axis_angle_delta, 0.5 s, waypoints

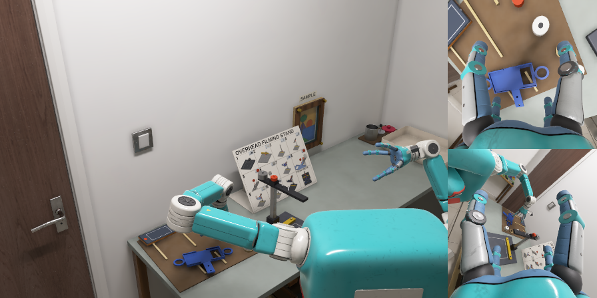R 391 -106 405, -28 96 -7, 96 28 1, 126, tips 0 -73 123, 72 0 123, 0 72 123, -72 0 123. L 406 493 136, 23 14 -96, 72 -69 7, 126, tips 0 73 123, 73 0 123, 0 -72 123, -73 0 123. Base. Camera -1064 450 1253, 88 0 -47, -1 -100 -3

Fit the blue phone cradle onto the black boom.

right position: 0.0 0.0 0.0
left position: -5.0 4.8 -8.1; rotation: -0.38 0.71 0.60 25.5; thumb: 0.0 0.0 0.0; index: 0.0 0.0 0.0; middle: 0.0 0.0 0.0; ring: 0.1 0.0 0.0
base: 0.0 0.0 0.0
